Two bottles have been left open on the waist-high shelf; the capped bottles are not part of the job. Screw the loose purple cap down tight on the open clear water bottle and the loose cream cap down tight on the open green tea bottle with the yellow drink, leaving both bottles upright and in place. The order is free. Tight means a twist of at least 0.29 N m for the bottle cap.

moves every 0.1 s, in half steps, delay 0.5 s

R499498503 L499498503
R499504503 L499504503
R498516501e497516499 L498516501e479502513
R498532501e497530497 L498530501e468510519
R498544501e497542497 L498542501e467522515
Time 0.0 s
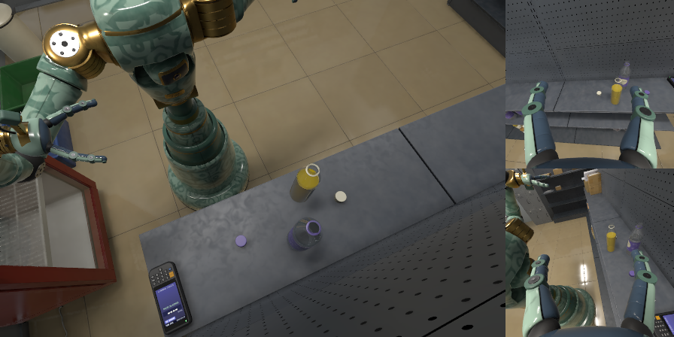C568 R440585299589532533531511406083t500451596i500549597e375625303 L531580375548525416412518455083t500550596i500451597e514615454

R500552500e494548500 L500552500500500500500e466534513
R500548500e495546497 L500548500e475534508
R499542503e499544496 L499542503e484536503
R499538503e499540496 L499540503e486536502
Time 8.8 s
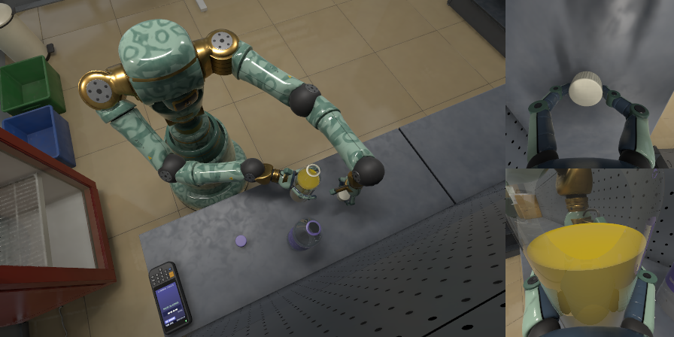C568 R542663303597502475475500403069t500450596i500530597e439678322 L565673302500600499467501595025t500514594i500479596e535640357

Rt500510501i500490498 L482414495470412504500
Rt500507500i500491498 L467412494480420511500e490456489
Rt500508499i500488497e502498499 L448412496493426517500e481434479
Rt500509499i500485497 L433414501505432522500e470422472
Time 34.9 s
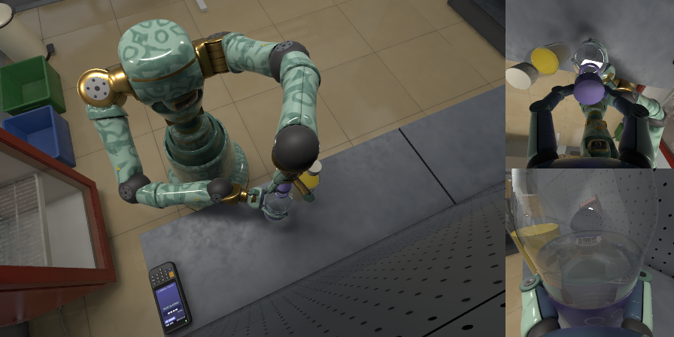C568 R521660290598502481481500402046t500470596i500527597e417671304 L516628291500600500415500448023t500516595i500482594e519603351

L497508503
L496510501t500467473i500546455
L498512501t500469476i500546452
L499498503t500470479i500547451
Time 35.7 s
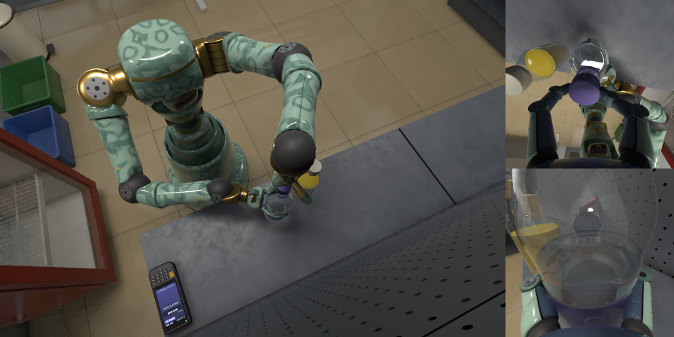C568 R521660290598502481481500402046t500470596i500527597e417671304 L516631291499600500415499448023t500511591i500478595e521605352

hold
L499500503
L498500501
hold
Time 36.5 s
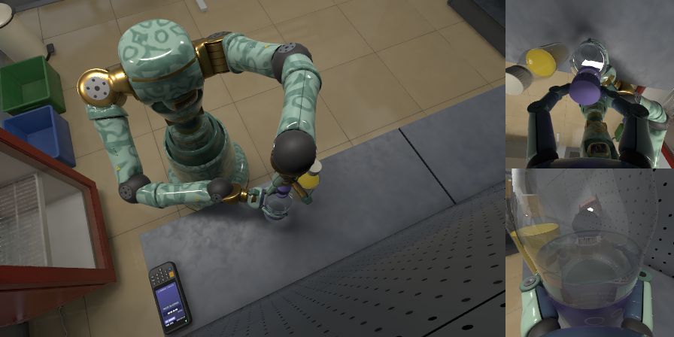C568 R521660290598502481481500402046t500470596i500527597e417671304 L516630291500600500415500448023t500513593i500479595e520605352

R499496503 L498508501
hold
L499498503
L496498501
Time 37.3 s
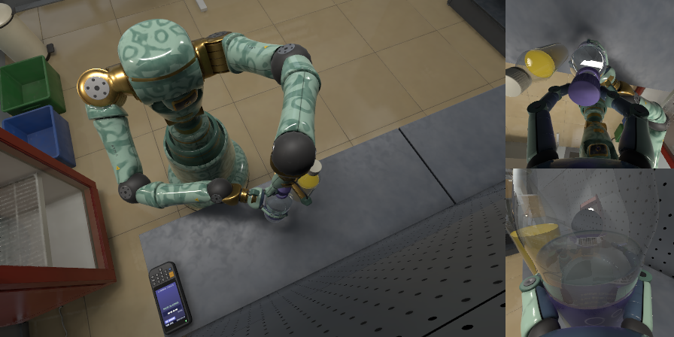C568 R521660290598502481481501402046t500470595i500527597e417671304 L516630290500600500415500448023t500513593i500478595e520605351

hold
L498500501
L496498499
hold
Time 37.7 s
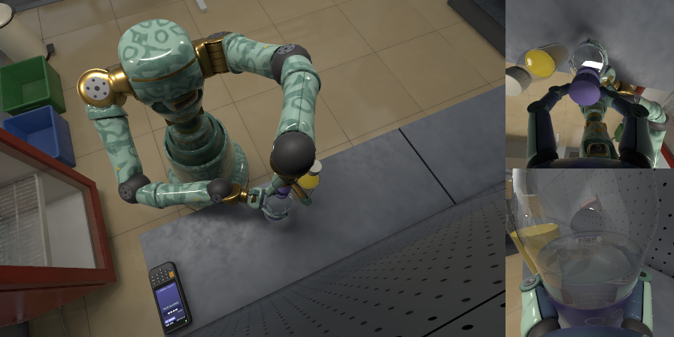C568 R521660290598502481481501402046t500470595i500527597e417671304 L516631290500600500415500448023t500513593i500478595e520605351

L496500499
L496500501
L497502503
L497506503
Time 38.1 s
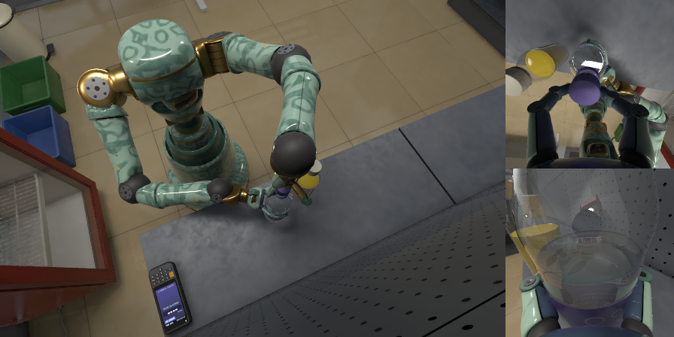C568 R521660290598502481481501402046t500470595i500527597e417671304 L516630290500600500415500448024t500513593i500479595e520605351

R498498501 L499508503
L499506503
L499506504
hold
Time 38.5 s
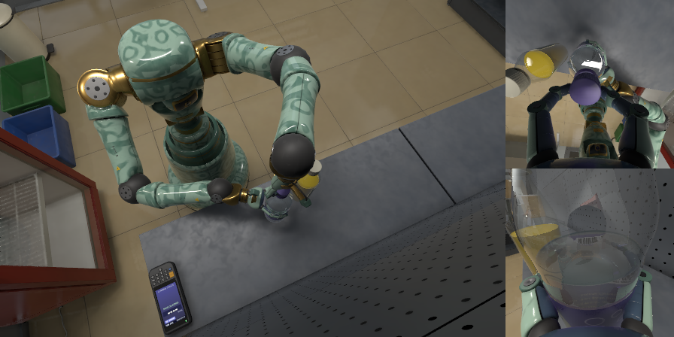C568 R521660290598502481481500402046t500470595i500527597e417671304 L516631290500600500415500448024t500513593i500479595e520605351

L497502503i500545454
hold
hold
hold
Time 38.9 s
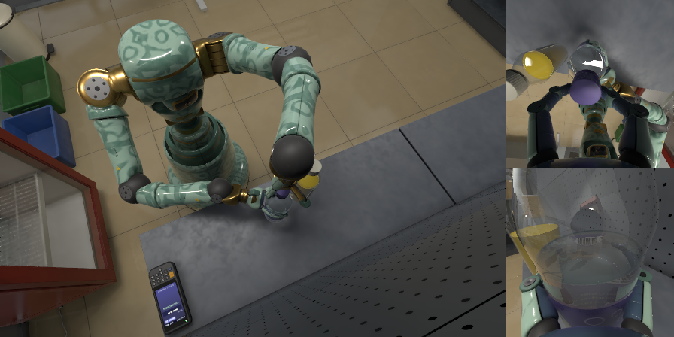C568 R521660289598502481481501402046t500470595i500527597e417671304 L516633290500600500415500448024t500514594i500480594e521606351

L498502501500516500500
L499502503500540500500
L497502503500570500500
L497502503500596500500
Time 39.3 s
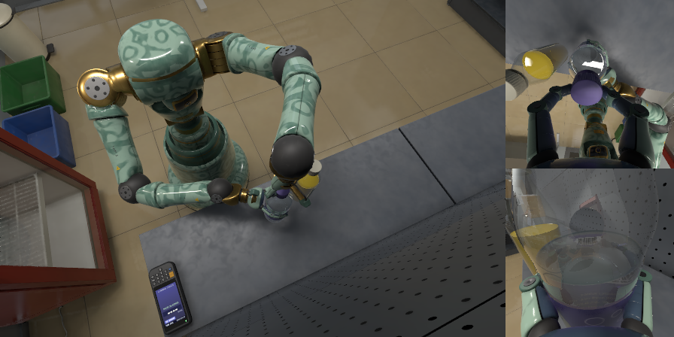C568 R521660289598502481481500402046t500470595i500527597e417671304 L516633290500600500415500448024t500514594i500480594e521606351

L498502501498608501500
L498502501498612501500
L497500503500614500500
L496500501500614500500
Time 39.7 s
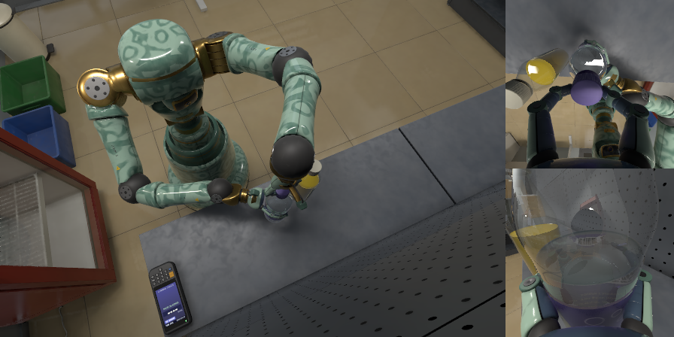C568 R521660289598502481481500402046t500470595i500527597e417671304 L516633290500600500403500474024t500514594i500480594e521607351

L498502501500614500500
L498500501499614498500
L496500501499614498500
L496500501500614500500t500467476
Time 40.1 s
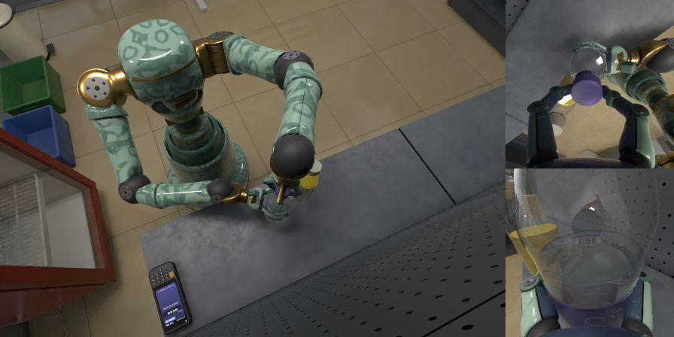C568 R521660289598502481481501402046t500470595i500527597e417671304 L516633290499600500415500552024t500514594i500480594e522609350

L496500501500614500500
L496500501498614501500
L496498501498614501500
L496500501500614500500
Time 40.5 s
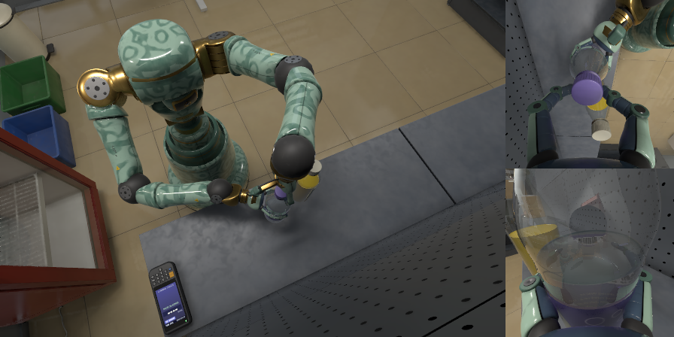C568 R521660289598502481481501402046t500470595i500527597e417671304 L516633290500600500482500598024t500515594i500481594e522612349

L494500502499614498500
L494498502498614501500
L496498501500614500500
L496500501500614500500
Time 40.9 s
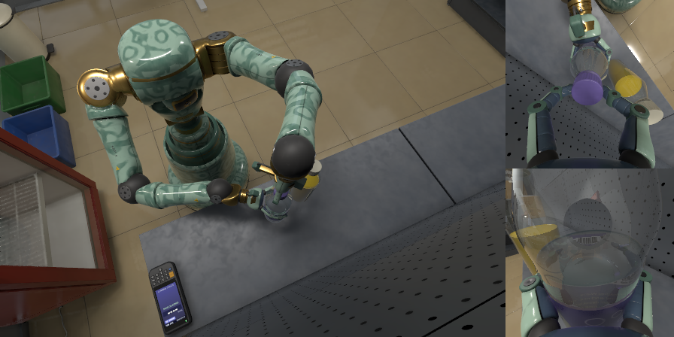C568 R521660289598502481481501402046t500470595i500527597e417671304 L516633290499600500561501579024t500515594i500481594e523614349

L494500502498614501500
L494500502498612501500
L496502501500598500500
L497502503500578500500
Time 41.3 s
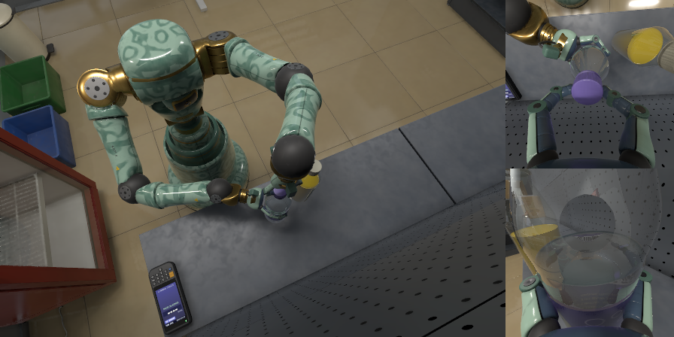C568 R521660289598502481481501402046t500470595i500527597e417671304 L516633290500600500600500508024t500515594i500481594e523615348

L495502504500562500500
L497504503500552500500
L496502501500536500500
hold
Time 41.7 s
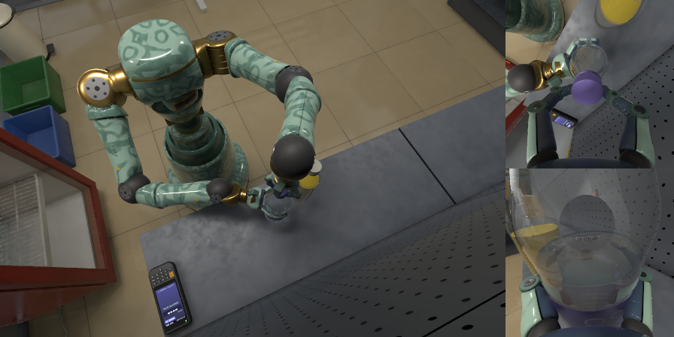C568 R521660289598502481481500402046t500470595i500527597e417672304 L516633290500600500576500435024t500515594i500481594e523616347

hold
L499498503500500500500
hold
L497500503
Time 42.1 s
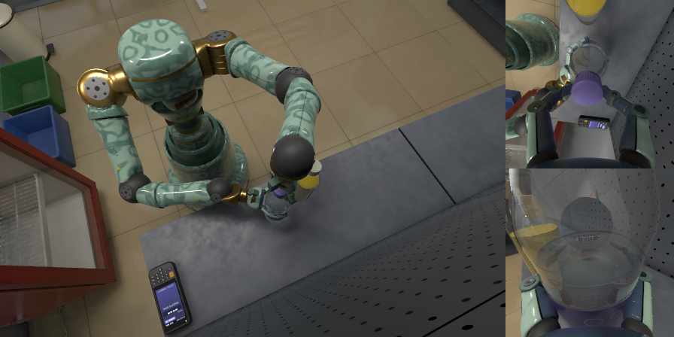C568 R521660289598502480480500402046t500470595i500527597e417672305 L516633290499600499548500412024t500515594i500480594e523617347

hold
hold
L499498503500500500500
Li500545455
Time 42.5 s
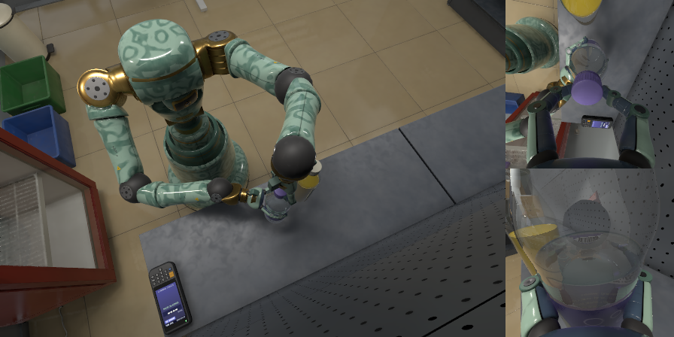C568 R521660289598502480480500402046t500470595i500527597e417672305 L516633290499600499548500412024t500515594i500480594e523617347

hold
hold
L495502504500504500500t500469479i500544461
L493504504500506500500t500484493i500531485
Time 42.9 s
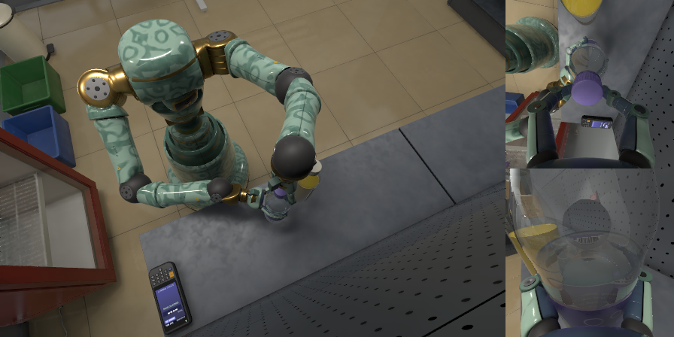C568 R521660289598502480480500402046t500470595i500527597e417672305 L516633290499600499549500413024t500515594i500480594e523617347

L495502504502506499500t500501500i500505500e496494499
L496502501502506499500t500502500i500498500e494488500
Lt500503500i500495500e496496499
Lt500507501i500491501
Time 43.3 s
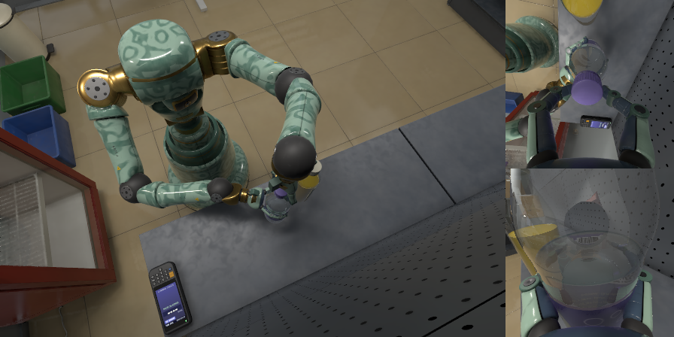C568 R521660289598502480480500402046t500470595i500527597e417672305 L516633290499600499549500413024t500515594i500480594e523617347

Lt500510502i500491502
L497498503i500495502
L497490503t500504501
L496476506499500498500
